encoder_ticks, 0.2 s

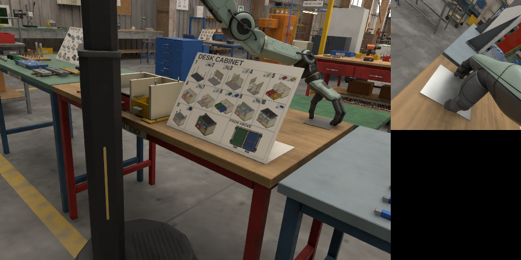R joints 0 41 35 -37 -61 73, 778 -100 881, 1 -1 -100, 51 -86 1, 82, tips 19 5 148, 27 104 150, 5 108 150, -16 100 145. Torso joints 793. Base. Camera -159 -1046 1233, 33 88 -34, 94 -33 6
2050,2514,2450,1626,1360,2881,82,19,5,148,27,104,150,5,108,150,-16,100,145,793,0,0,2048

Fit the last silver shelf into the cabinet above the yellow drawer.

2050,2498,2505,1637,1330,2855,67,21,35,146,27,87,149,5,99,149,-16,100,145,793,0,0,2048
